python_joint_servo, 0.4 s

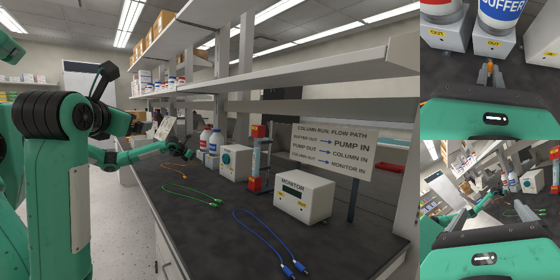R joints 31 31 33 138 -78 90 17, 407 -280 1260, 52 85 -7, 80 -51 -31, 110. L joints 51 23 -38 78 -162 62 33, 856 231 955, 81 0 -59, 1 -100 0, 13. Torso joints 629. Base. Camera 358 -808 1293, 47 86 -18, 88 -48 2
right.servo_j([0.544, 0.533, 0.584, 2.401, -1.354, 1.565, 0.298])
right.gripper.move(0.110)
left.servo_j([0.897, 0.402, -0.662, 1.361, -2.827, 1.090, 0.571])
left.gripper.move(0.013)
torso.move(0.629)
base.move(0.000, 0.000, 0.000)

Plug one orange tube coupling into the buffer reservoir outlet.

right.servo_j([0.545, 0.534, 0.584, 2.401, -1.354, 1.565, 0.299])
left.servo_j([0.984, 0.397, -0.763, 1.233, -2.789, 1.011, 0.612])
left.gripper.move(0.000)
